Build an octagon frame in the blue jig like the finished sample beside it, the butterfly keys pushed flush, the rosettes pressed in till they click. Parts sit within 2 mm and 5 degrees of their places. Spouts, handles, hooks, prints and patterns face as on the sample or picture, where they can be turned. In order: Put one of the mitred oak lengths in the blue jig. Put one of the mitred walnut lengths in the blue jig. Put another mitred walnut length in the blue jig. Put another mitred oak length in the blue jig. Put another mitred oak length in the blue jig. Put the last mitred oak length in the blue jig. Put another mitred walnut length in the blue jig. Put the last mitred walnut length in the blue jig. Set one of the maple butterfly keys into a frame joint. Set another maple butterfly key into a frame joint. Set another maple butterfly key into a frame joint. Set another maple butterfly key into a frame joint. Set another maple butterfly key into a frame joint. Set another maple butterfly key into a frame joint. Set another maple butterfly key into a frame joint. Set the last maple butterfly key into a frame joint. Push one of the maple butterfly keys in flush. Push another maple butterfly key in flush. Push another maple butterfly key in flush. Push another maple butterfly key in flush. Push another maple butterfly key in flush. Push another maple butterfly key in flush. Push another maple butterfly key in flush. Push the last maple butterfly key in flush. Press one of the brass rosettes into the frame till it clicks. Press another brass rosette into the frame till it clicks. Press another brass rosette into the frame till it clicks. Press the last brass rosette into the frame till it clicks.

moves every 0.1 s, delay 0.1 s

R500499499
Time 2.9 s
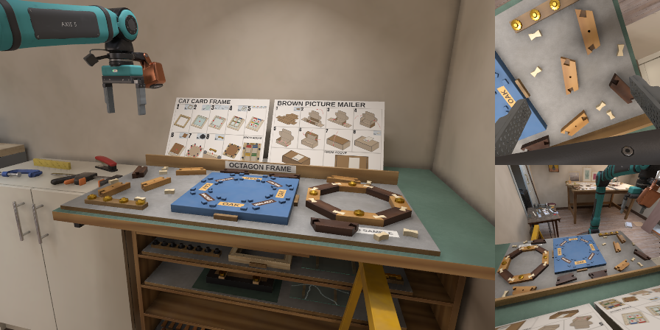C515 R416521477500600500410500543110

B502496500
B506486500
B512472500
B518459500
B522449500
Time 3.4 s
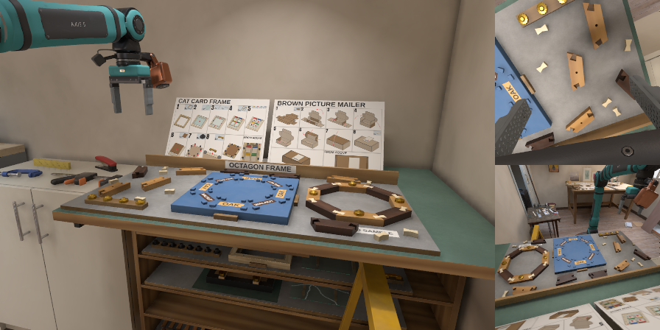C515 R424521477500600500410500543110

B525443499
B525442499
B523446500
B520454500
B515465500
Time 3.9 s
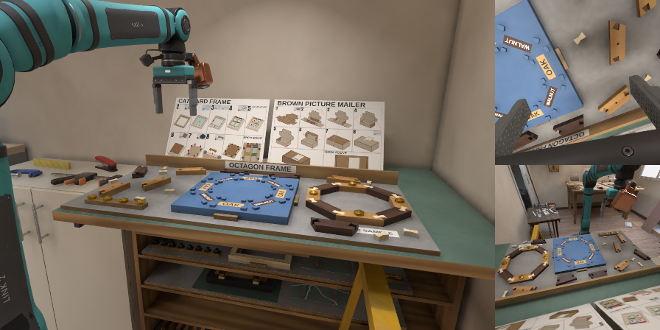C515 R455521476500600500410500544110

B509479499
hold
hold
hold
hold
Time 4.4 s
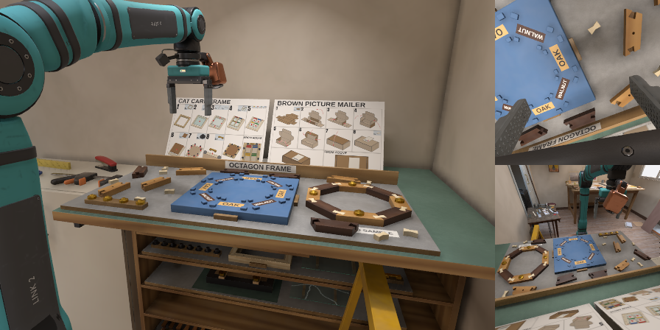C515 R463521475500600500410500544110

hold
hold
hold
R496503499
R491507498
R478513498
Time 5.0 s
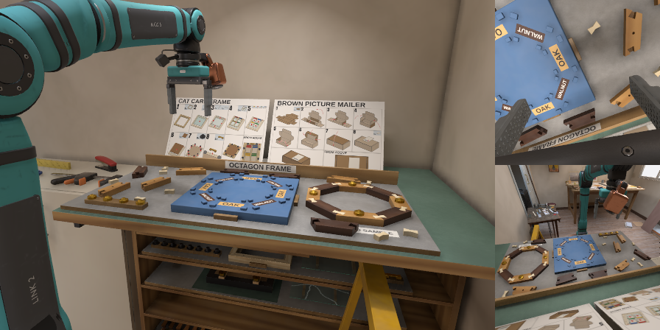C515 R462522475500600500410500544110

R464518497500499500500
R450523497
R442526496500498500460
R439528497500498500460
R438529496501498500460
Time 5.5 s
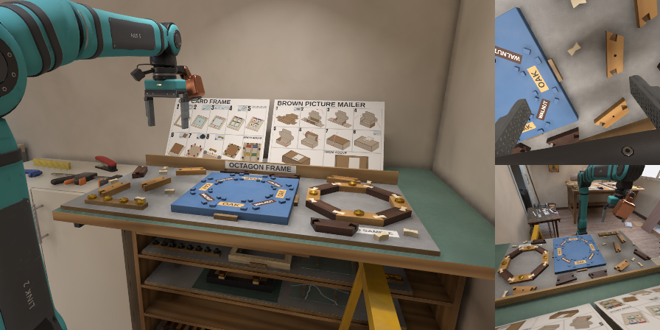C515 R444532474501600499409501542100

R438529496501499501460
R438529496501499501477
R439528496500499501500
R441529497
R449529497500499501500
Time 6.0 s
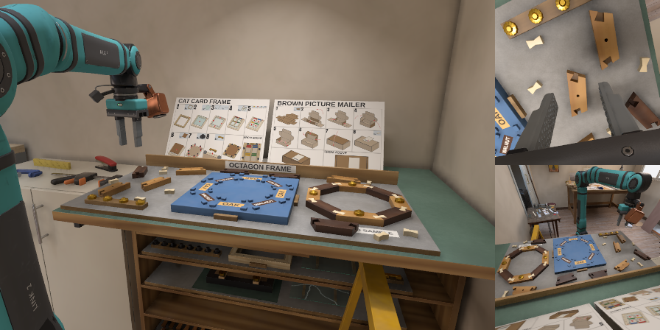C515 R417545472501600500409501540047

R461529497500499501500
R477528498
R489529498
R496529499
R499528499
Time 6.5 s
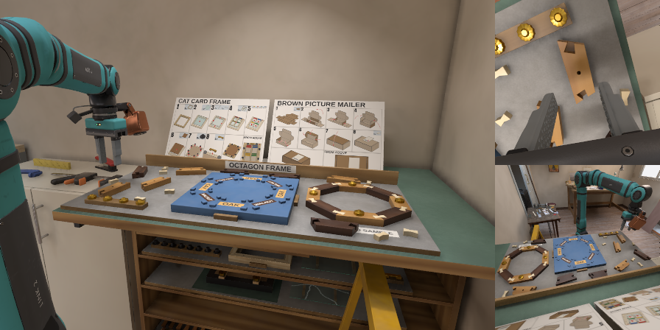C515 R403559471500600500408500539047

R500526499
R501522499
R501516499
R501508499
R500503499
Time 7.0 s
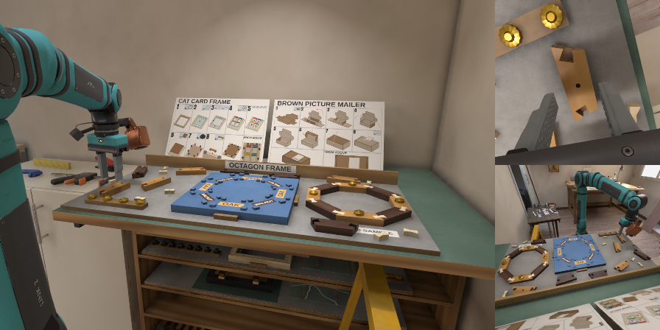C515 R403569472500600500408500539047

hold
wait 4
R500498498
R500498497
hold
R501498498
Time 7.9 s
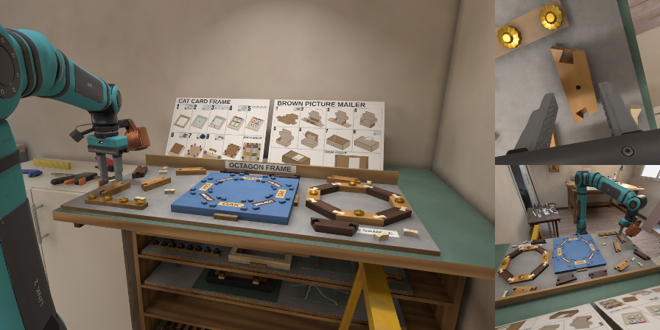C515 R403569471500600500408500539047

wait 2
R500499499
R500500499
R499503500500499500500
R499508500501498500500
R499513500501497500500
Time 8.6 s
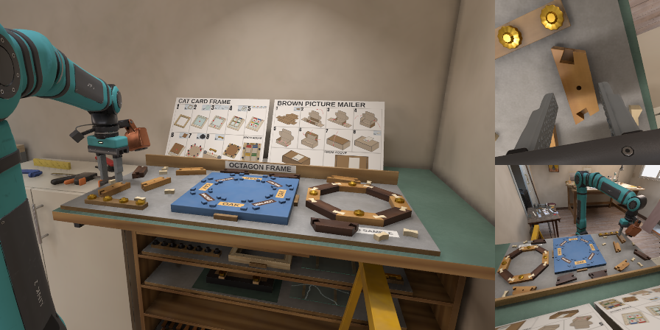C515 R403570471500600500408500539047

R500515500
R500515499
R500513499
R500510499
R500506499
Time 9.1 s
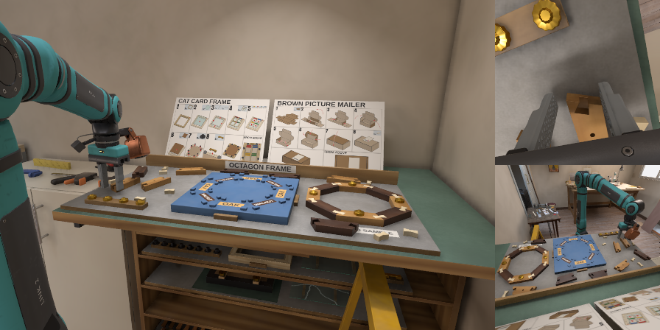C515 R403577472500600501407500537047

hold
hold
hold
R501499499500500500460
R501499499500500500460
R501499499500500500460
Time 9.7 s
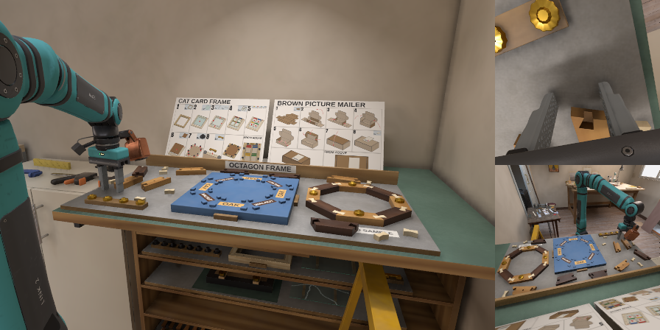C515 R403578472500600501407500537044

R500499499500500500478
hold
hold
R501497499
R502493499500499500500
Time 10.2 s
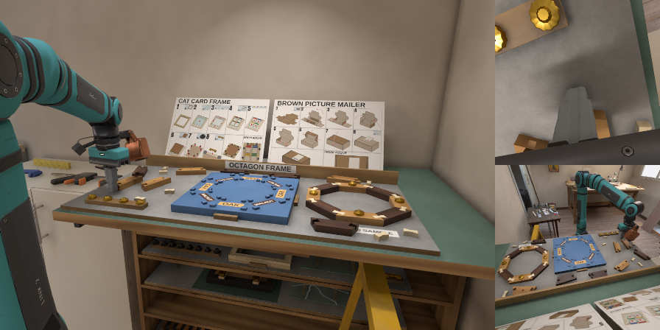C515 R403578472500600500407500537000

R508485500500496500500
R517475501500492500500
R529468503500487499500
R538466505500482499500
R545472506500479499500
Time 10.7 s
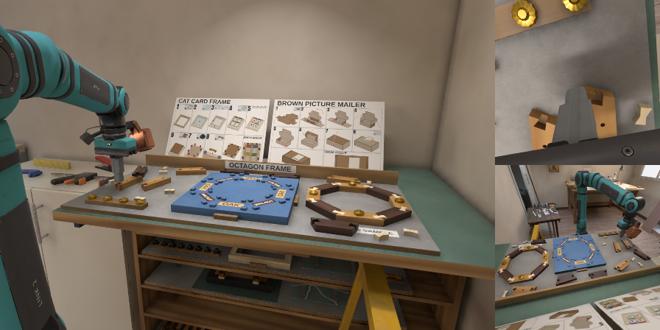C515 R410570473500600500404500526000

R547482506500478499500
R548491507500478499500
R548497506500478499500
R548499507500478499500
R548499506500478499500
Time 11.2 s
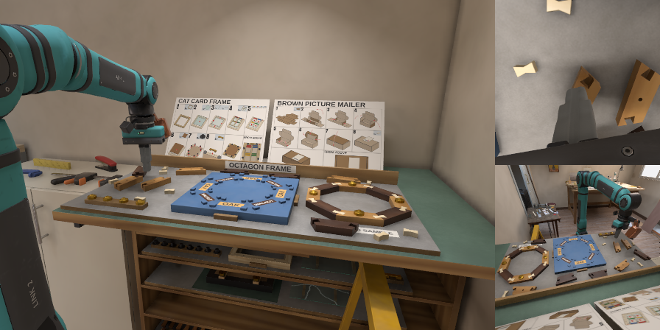C515 R431564477501600500400501493000

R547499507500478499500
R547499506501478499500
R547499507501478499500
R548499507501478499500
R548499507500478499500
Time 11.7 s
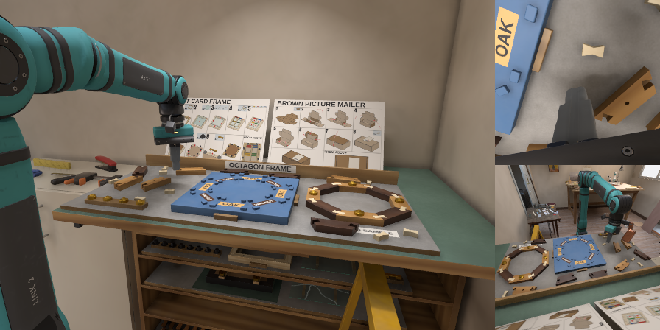C515 R452564480501600501409502460000

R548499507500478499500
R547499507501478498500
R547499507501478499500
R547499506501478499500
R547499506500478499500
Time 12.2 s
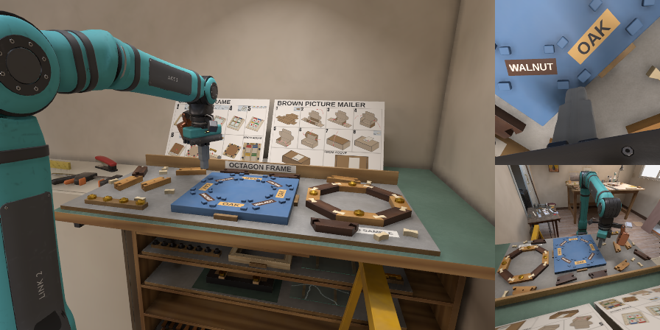C515 R473564484502600503428503431000

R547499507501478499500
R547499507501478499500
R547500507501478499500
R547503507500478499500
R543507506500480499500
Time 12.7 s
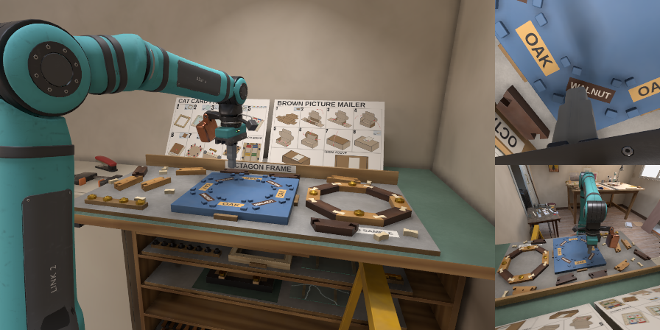C515 R494564488501600504455504411000

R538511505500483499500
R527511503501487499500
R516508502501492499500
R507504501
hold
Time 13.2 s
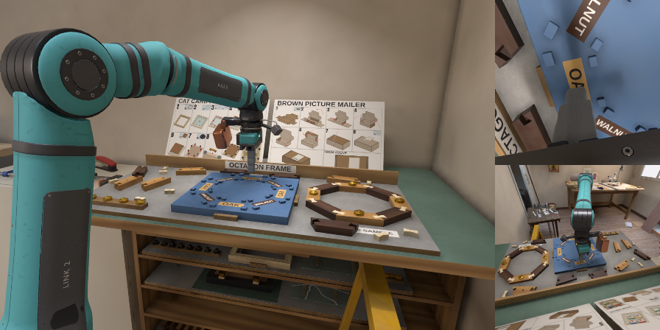C515 R507568491501600505476505403000

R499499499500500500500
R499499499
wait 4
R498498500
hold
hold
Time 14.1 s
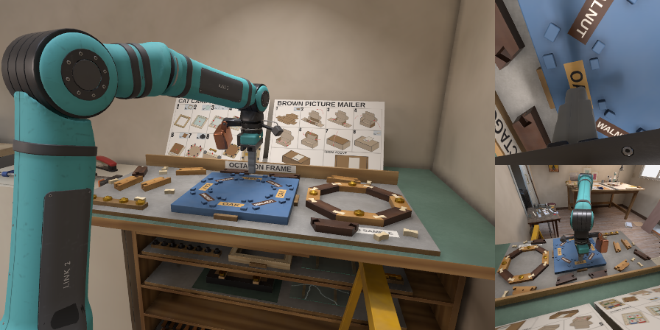C515 R508569491501600505476505403000

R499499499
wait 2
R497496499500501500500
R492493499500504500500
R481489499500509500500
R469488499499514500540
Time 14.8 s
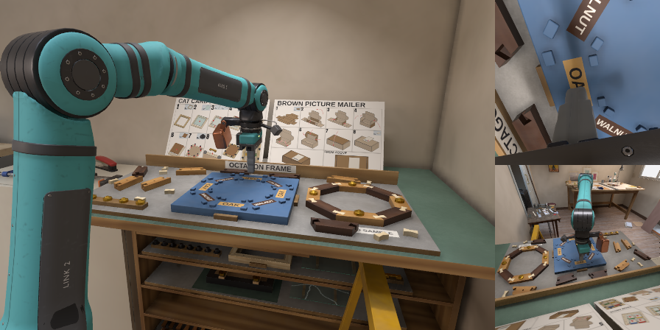C515 R506568491501600505474505403000

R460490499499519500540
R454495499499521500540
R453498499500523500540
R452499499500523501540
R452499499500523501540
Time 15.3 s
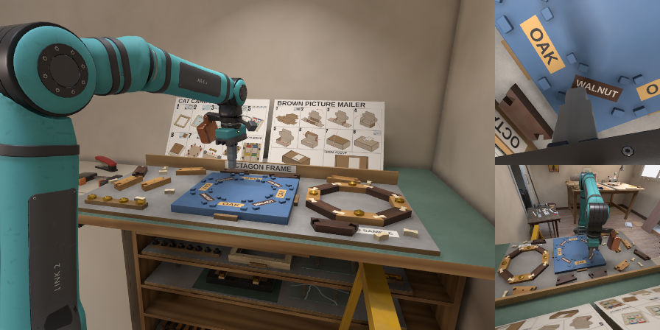C515 R490565490502600503449504414000

R452499499500523501531
R452498499500523501500
R452499499500523501500
R452499499500523501500
R452499499500523501500
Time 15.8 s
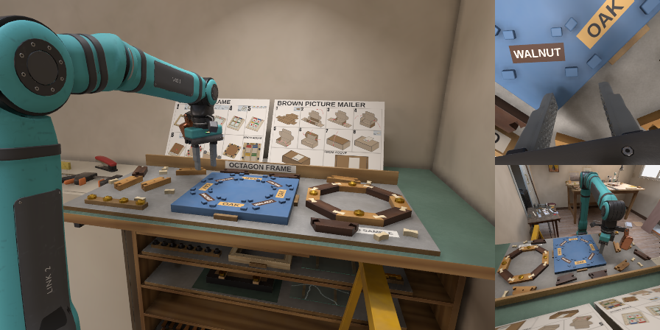C515 R469565490502600502422503438047

R452499499499523501500
R452499498499522501500
R452498498500522501500
R452498499501523501500
R452498499501523501500
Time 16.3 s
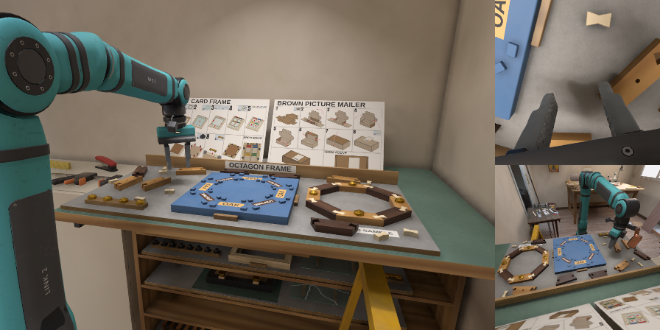C515 R447565489502600500405502468047

R452499499500523501500
R452499499500523502500
R452500499500523502500
R453501499500523501500
R454504499500522501500
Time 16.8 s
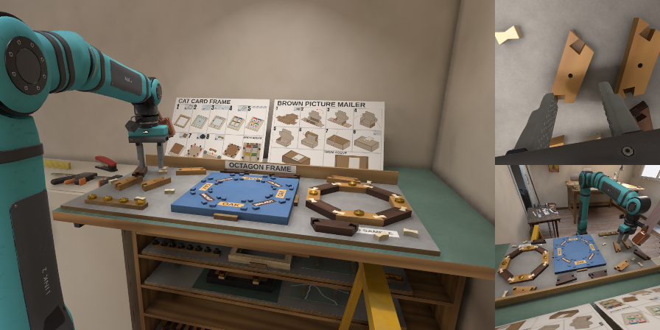C515 R426565489501600500400501504047

R458508499500520501500
R465512499500517501500
R477510499500511501500
R487507499500506501500
hold
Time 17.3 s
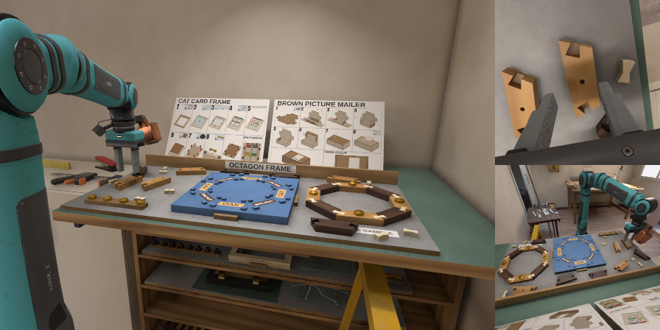C515 R408569489501600500405501532047

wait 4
R501499498
hold
hold
hold
R501505498501501500500
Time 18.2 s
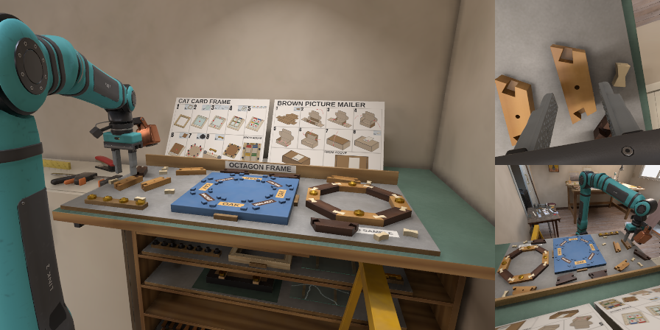C515 R407570488500600500406500534047

R501512498
R501517498
R501517499500501500500
R501514499
R500510498
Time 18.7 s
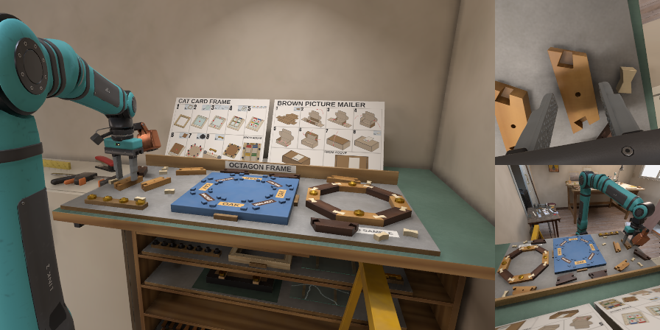C515 R408575488500600500406500535047

R500505498
R500501499
hold
R500498499500500500460
R500498499500500500460
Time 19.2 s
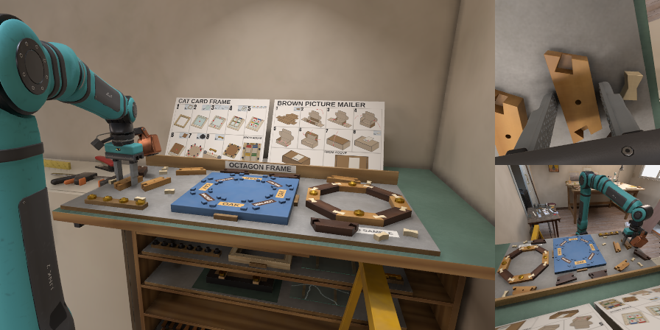C515 R408578488500600500406500535047

R500499499500500500460
R501499499500500500490
R501498499500500500490
R501495499500500500490
R501490499
R505479498501497500500
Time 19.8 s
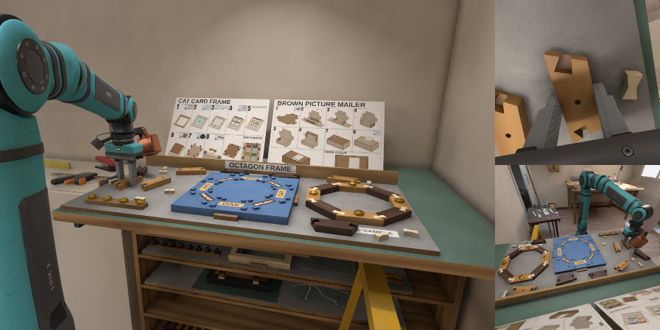C515 R408578488500600500406500535035

R512470498501494500500
R524465498500489500500
R535468499500484499500
R543478499500480499500
R546487499500478499500
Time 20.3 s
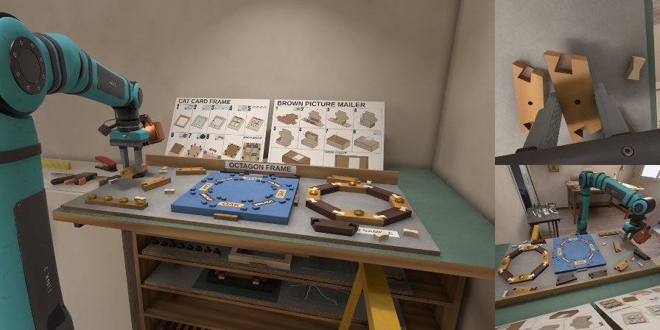C515 R415567488500600500403500524035

R547495499500477499500
R547498499500477499500
R547499499500477499500
R547499499500478499500
R547499499500478499500
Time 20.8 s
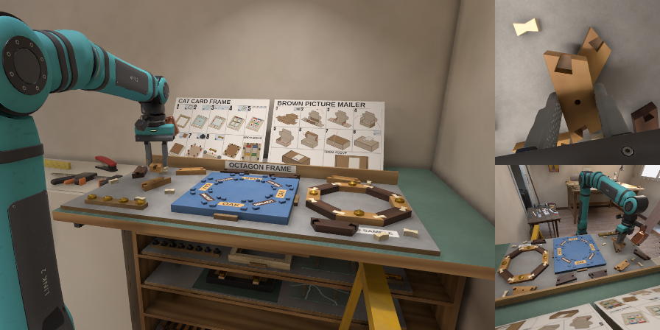C515 R435564489501600501401501489035

R547499499500478499500
R547498499500477499500
R547498499501477499500
R547499499501477498500
R547499499501478498500
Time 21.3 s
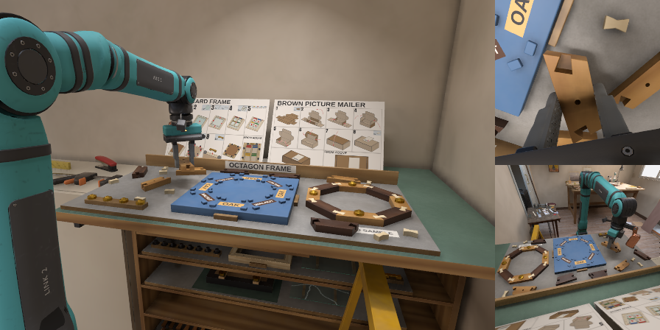C515 R456564489501600501410502456035

R547499499500478499500
R547499500500477499500
R547499500500477499500
R547499499501477499500
R547498499501478499500
